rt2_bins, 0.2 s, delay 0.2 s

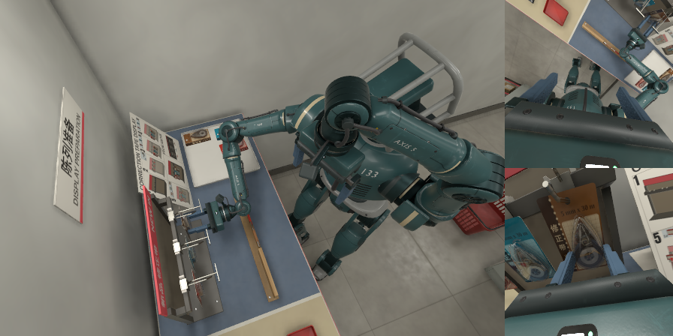R 586 -284 145, 93 -37 0, -36 -93 -10, 52. L 351 28 623, 0 0 -100, 0 -100 0, 110. Base. Camera 639 166 1106, -34 -43 -84, -77 64 -1

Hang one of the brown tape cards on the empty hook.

0 128 128 128 128 128 128 87 128 128 128 128 128 128 0 128 128 128
